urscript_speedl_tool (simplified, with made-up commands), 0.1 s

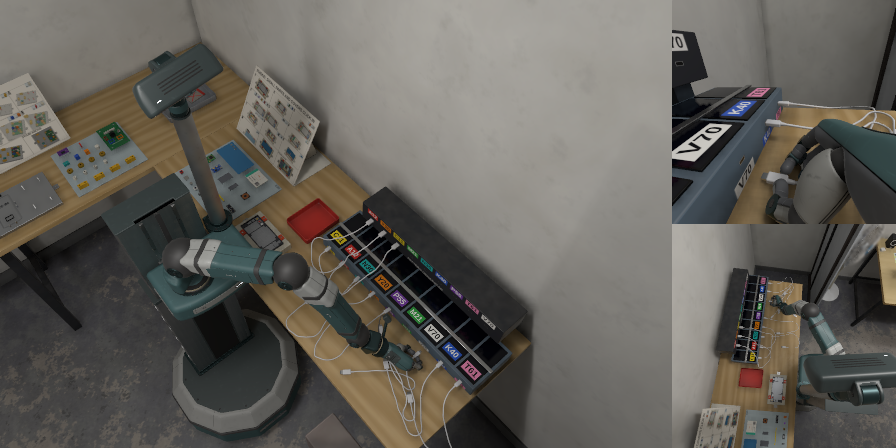R 209 1704 661, 59 72 36, 52 -1 -85, 2, tips 17 34 106, 18 57 108, 6 45 63. Base. Camera 1703, -2 82 57, 100 3 0

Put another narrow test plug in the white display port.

speedl(in_tool([0.002, 0.004, 0.000, -0.02, 0.04, 0.00]), a=5)
rq_move(255)
set_thumb([0.000, 0.000, 0.000])
set_index([0.000, 0.000, 0.000])
set_middle([0.000, 0.000, 0.000])
set_base([0.000, 0.000, 0.00])
